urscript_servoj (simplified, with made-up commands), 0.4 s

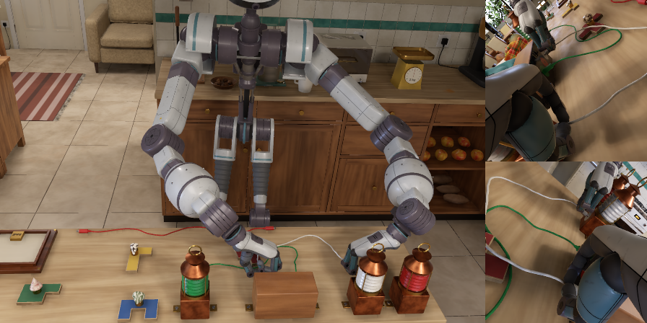R joints 76 11 -54 56 82 -66 -66, 840 89 41, 11 9 -99, -3 100 9, 0, tips 24 48 133, 27 69 135, 9 55 85. L joints 69 46 -47 63 101 -70 -81, 805 381 40, 14 -7 -99, -21 97 -9, 0, tips 24 -47 133, 28 -68 135, 9 -55 85. Torso joints 507. Base. Camera 1848 21 1035, -86 -1 -51, -4 100 5
right: servoj([1.3338, 0.1883, -0.9497, 0.9840, 1.4353, -1.1558, -1.1532])
right: rq_move(255)
right: set_thumb([0.024, 0.048, 0.133])
right: set_index([0.027, 0.069, 0.135])
right: set_middle([0.009, 0.055, 0.085])
left: servoj([1.2000, 0.8066, -0.8226, 1.1048, 1.7697, -1.2151, -1.4146])
left: rq_move(255)
left: set_thumb([0.024, -0.047, 0.133])
left: set_index([0.028, -0.068, 0.135])
left: set_middle([0.009, -0.055, 0.085])
set_torso([0.507])
set_base([0.000, 0.000, 0.0000])

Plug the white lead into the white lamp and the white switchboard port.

right: servoj([1.3455, 0.1694, -0.9448, 0.9371, 1.4405, -1.1571, -1.1805])
right: set_thumb([0.024, 0.051, 0.131])
right: set_index([0.028, 0.066, 0.134])
right: set_middle([0.009, 0.055, 0.086])
left: servoj([1.2170, 0.7857, -0.8238, 1.0633, 1.7643, -1.2263, -1.4304])
left: set_thumb([0.025, -0.051, 0.131])
left: set_index([0.029, -0.064, 0.134])
left: set_middle([0.009, -0.055, 0.086])
set_base([0.000, 0.000, -0.0001])
